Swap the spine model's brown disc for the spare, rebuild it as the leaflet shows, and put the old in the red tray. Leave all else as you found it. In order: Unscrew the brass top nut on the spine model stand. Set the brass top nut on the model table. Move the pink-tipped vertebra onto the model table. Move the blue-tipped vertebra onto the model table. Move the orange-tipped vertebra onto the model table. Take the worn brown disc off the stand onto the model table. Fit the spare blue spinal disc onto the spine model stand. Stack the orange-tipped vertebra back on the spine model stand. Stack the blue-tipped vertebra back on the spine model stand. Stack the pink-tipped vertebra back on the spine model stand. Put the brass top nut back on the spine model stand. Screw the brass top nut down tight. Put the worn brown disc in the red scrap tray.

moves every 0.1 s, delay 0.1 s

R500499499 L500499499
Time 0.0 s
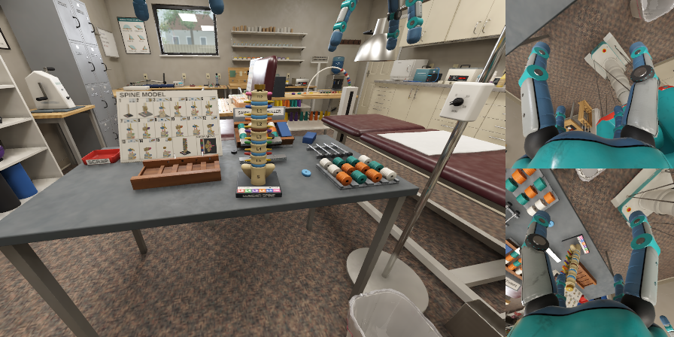C527 R549489347501600500411500455126t500427623i572500623m500572623r428500623e608463315 L474483308500600500590500544126t500573623i573500623m500427623r427500623e421446260 E473527

R500498499
Re499502500 L500502499e500503500
R501498499 L500505499e499507500
R501498499e498507501 L501508499e500509500
Re497508502 L501510500e500510500
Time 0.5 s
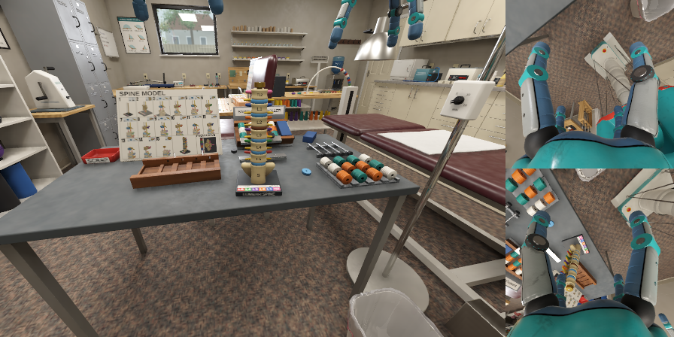C527 R550487347501600500411501455126t500427623i572500623m500572623r428500623e607462316 L474483308500600500590500544126t500573623i573500623m500427623r427500623e421447260 E473527

R500498499e496510502 L500513499e499514501
Re496507501 L500515499e499516501
Re497504499 L500518499e499519501
Re498501498 L501518499e499520501
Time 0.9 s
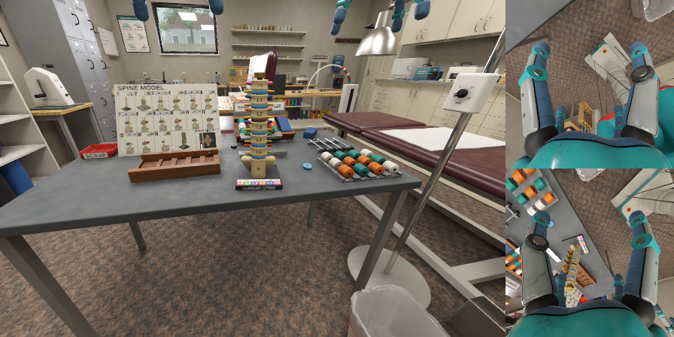C527 R550480347500600500411500455126t500427623i572500623m500572623r428500623e606458316 L474483308500600500590500544126t500573623i573500623m500427623r427500623e421447261 E473527

Re498501497 L501519499e499520502
Re498500497 L501519499e499520502
Re498499496 L500520499e498520502
R500498499e497499496 L500519499e498520502
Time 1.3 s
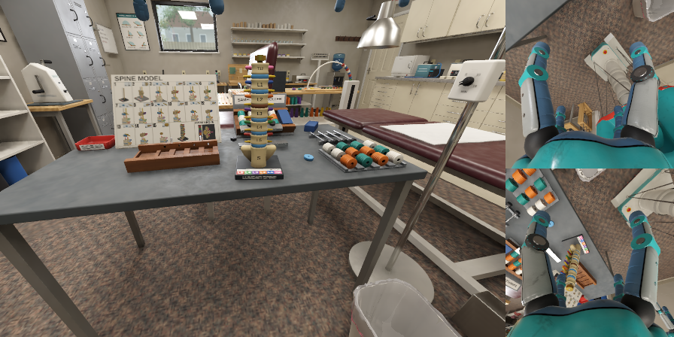C527 R550470346500600500411500455126t500427623i572500623m500572623r428500623e605448314 L474483308500600500590500544126t500573623i573500623m500427623r427500623e420446261 E473527

Re497501496 L500518499e499519502
Re496502496 L501516499e499519502
Re496502496 L501514499e499517502
R501498499501500499500e497501497 L500511499e499513501
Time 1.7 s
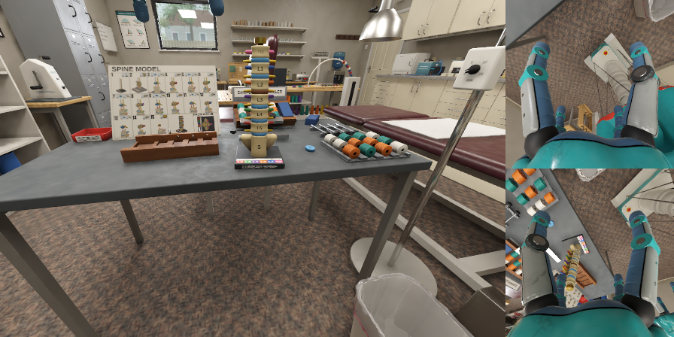C528 R550461346500600499410500455126t500427623i572500623m500572623r428500623e603440312 L474482308500600500590500544126t500573623i573500623m500427623r427500623e420445262 E473527

R501499499e498501497 L500509499e499510501
Re498501498 L500506499e499508501
L501503499
R500499499
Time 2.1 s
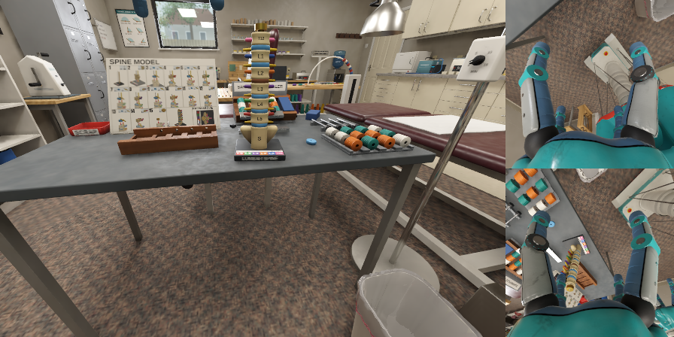C528 R550457346501600500410501455126t500427623i572500623m500572623r428500623e603437312 L474482308500600500590500544126t500573623i573500623m500427623r427500623e420445262 E473527

hold
hold
hold
B502500500
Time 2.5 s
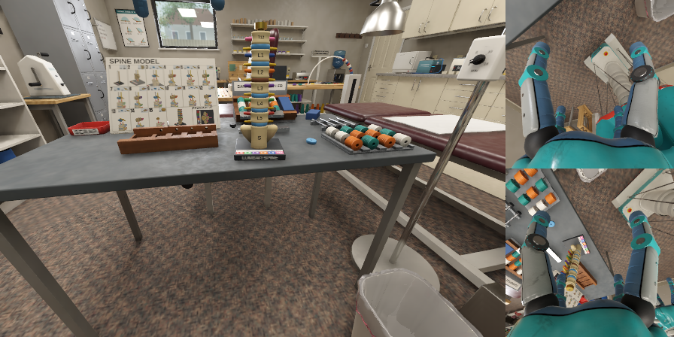C528 R550458346501600500410501455126t500427623i572500623m500572623r428500623e603437312 L474482308500600500590500544126t500573623i573500623m500427623r427500623e420445262 E473527

B512500500
B527500500
B539500500
B544500500
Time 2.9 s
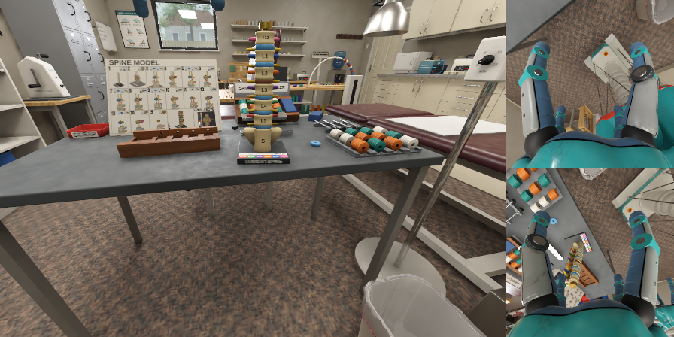C528 R550458346501600500410501455126t500427623i572500623m500572623r428500623e604437309 L474482308500600500590500544126t500573623i573500623m500427623r427500623e421445260 E473527

B540500500
B528500500
hold
hold
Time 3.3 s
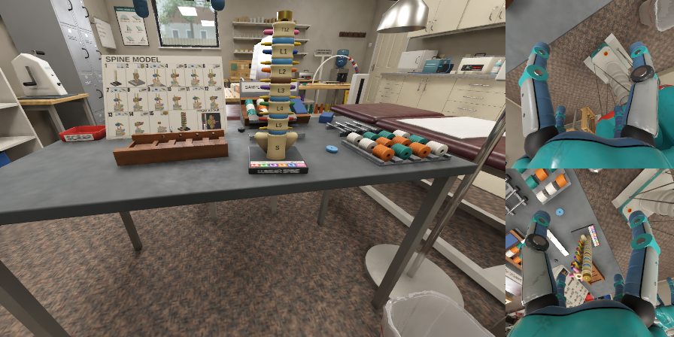C528 R550458346501600500410501455126t500427623i572500623m500572623r428500623e603437311 L474482307500600500590500544126t500573623i573500623m500427623r427500623e420445262 E473527

hold
hold
hold
hold
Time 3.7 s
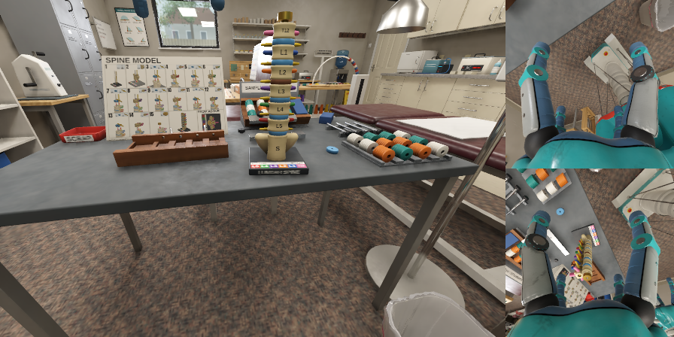C528 R550458346501600500410501455126t500427623i572500623m500572623r428500623e603437311 L474482308500600500590500544126t500573623i573500623m500427623r427500623e420445262 E473527

hold
hold
hold
E500497
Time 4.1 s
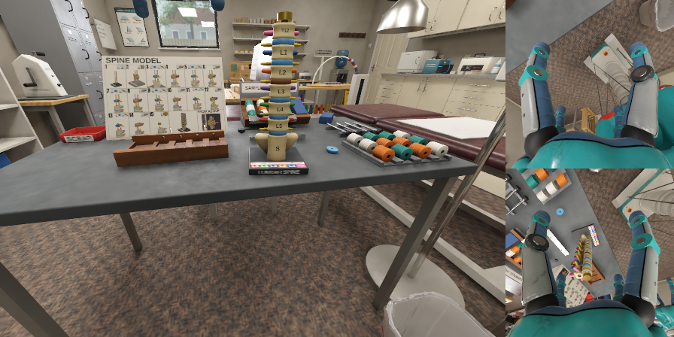C528 R550458346501600500410501455126t500427623i572500623m500572623r428500623e603437312 L474482308500600500590500544126t500573623i573500623m500427623r427500623e420445262 E473527

E500480
E501456
E502438
E502440
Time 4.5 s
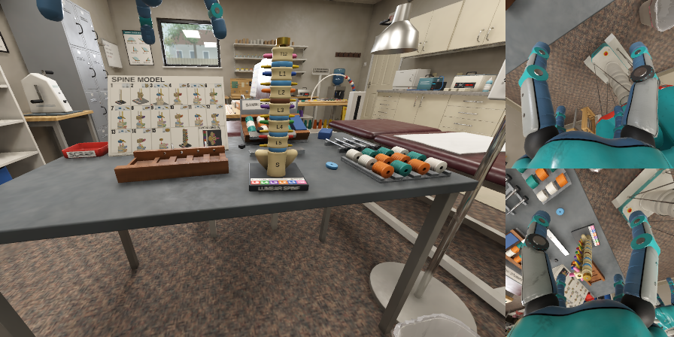C519 R550461346501600500410501456126t500427623i572500623m500572623r428500623e603440311 L474486307500600500590500544126t500573623i573500623m500427623r427500623e420448262 E473519

E501460
hold
hold
hold
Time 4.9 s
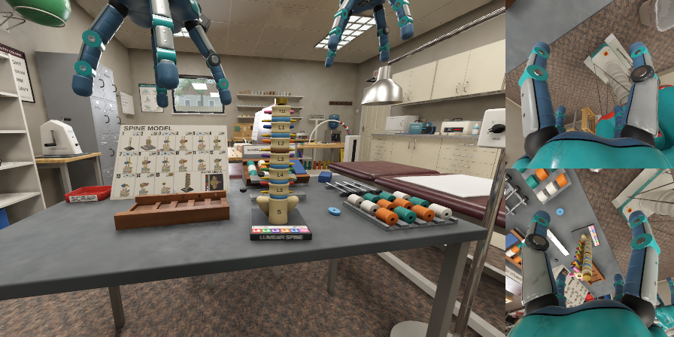C511 R550464346501600500410501456126t500427623i572500623m500572623r428500623e603444311 L475489307500600500590500544126t500573623i573500623m500427623r427500623e420451262 E473511

hold
hold
hold
R494499502500503500500t500506500i494500500m500494500r506500500 L494498494
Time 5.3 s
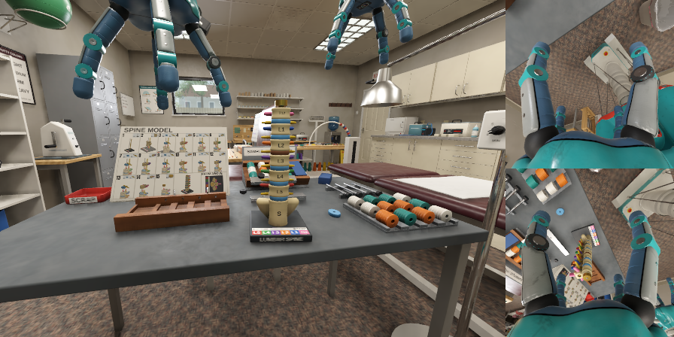C511 R550464346501600500410501456126t500427623i572500623m500572623r428500623e603444311 L475489307500600500590500544126t500573623i573500623m500427623r427500623e420451262 E473511

R485500505500507500500t500512500i488500500m500488500r512500500e489492503 L486498489
R474500509500511500500t500511500i489500500m500489500r511500500e480486504 L476497482
R467500512501515500500t500509499i490500499m500490499r510500499e473486507 L469496476e464491481
R462502515501518500500t500506500i490500500m500490500r510500500e466487509 L463497472e459489475
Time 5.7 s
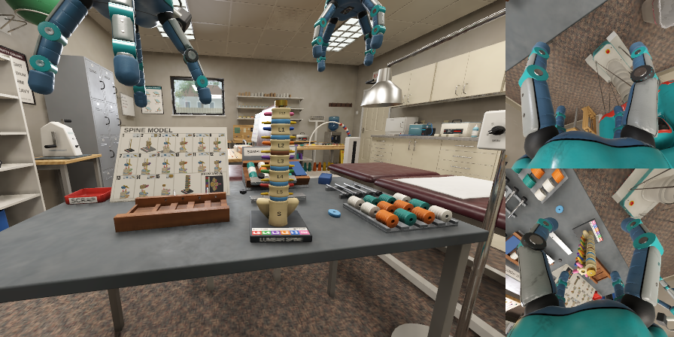C511 R540465350501600500404501471106t500440623i560500624m500559624r441500624e595439313 L465488300500600500590500543126t500573623i573500623m500427623r427500623e408450257 E473511

R459502516500519501500t500505500i489500500m500489500r511500500e462488509 L462496471
R457502516500520501500t500505500i488500500m500488500r512500500e458487507 L461497470
R459503516501520501500t500506500i489500500m500489500r511500500e459491506 L461496470
R466509513501520500500t500508500i489500500m500489500r511500500 L461496470
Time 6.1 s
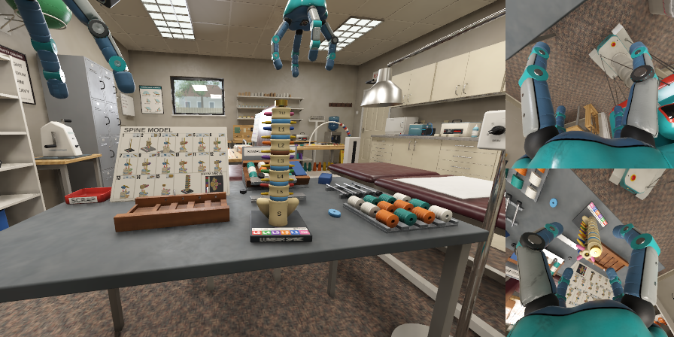C511 R522467358500600500400500500086t500447623i546500623m500546623r454500623e577434316 L448487288500600500590500544126t500573623i573500623m500427623r427500623e391449245 E473511

R473516510501519500500t500508500i488500500m500488500r512500500 L461496470
R485517506501515501500t500509500i488500500m500488500r512500500 L461496471
R495514502500509501500t500508500i495500500m500495500r505500500 L465496472
R500507499500504501500t500511500i495500500m500495500r505500500 L479497482
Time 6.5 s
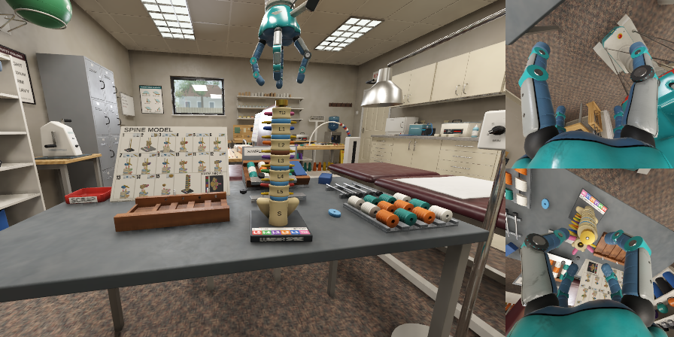C511 R515474361500600500403500523062t500459623i534500624m500534624r466500624e570436319 L430486275500600501590500544126t500573623i573500623m500427623r427500623e377450230 E473511

Rt500503500i497500499m500497499r503500499 L493498494
R501499500t500511497i480500494m500480494r520500494
R501499500500500500500t500504500i499500500m500499500r501500500
Rt500504500
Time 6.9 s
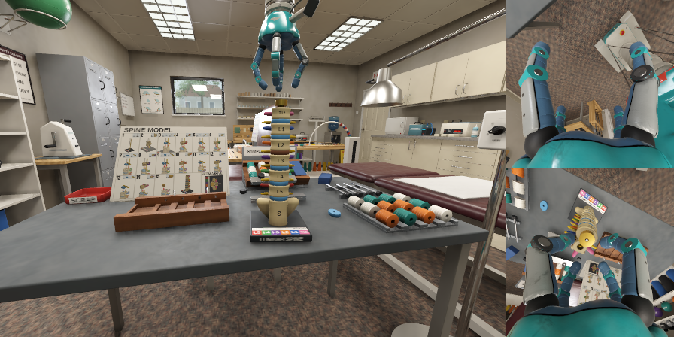C511 R515475361500600500403500523042t500468622i523500621m500523621r477500621e571436319 L429486275500600500590500543126t500573623i573500623m500427623r427500623e376451228 E473511

hold
R501498499 L501498499
R501497498 L501497499
hold
